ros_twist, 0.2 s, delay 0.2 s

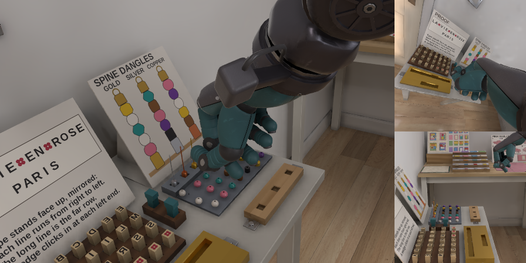R 442 464 1065, -1 2 -100, 100 6 -1, 0, tips 44 71 92, 20 39 111, 6 31 96, -8 27 80, -17 28 68. Base. Camera 186 635 1300, 76 -39 -51, -51 -85 -11

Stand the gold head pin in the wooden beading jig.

twist: {linear: {x: 0.204, y: -0.088, z: -0.100}, angular: {x: 0.07, y: 0.02, z: 0.20}}
gripper: {position: 0.000}
thumb: {thumb_x: 0.000, thumb_y: 0.000, thumb_z: 0.000}
index: {index_x: 0.000, index_y: 0.000, index_z: 0.000}
middle: {middle_x: 0.000, middle_y: 0.000, middle_z: 0.000}
ring: {ring_x: 0.000, ring_y: 0.000, ring_z: 0.000}
little: {little_x: 0.000, little_y: 0.000, little_z: 0.000}
cmd_vel: {linear: {x: 0.000, y: 0.000}, angular: {z: 0.00}}
